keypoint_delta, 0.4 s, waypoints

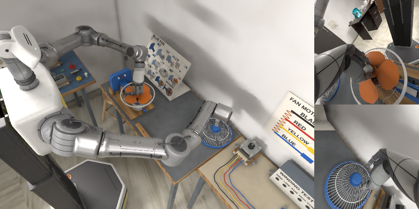R 369 1026 727, 0 100 0, 54 0 84, 36, tips 13 15 134, 17 86 135, 7 47 80, -11 43 71. L -108 978 913, 1 100 0, 5 0 100, 22, tips 16 -32 133, 26 -70 135, 7 -70 135, -11 -64 131. Base. Camera 1959, 1 77 63, 100 -1 0

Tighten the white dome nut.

R500500499503500504498500497t500500500i500500500m500500500r499500500 L502499498516500476479500525t500494499i498506498m500502500r500499500 B500500500
